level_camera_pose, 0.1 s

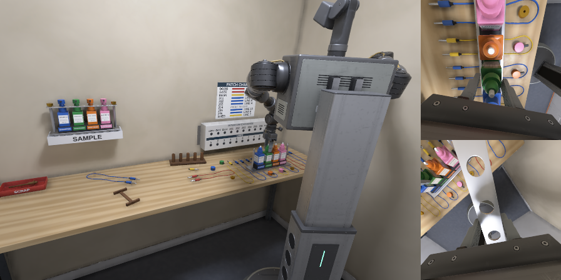R 687 326 1269, 0 100 0, 100 0 3, 43. L 419 537 1428, 0 100 0, 23 0 -97, 46. Base. Camera 1477, 2 33 94, 100 -5 0
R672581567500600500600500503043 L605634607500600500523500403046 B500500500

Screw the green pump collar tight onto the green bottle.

R672581567500600500600500503033 L605634607500600500568500426046
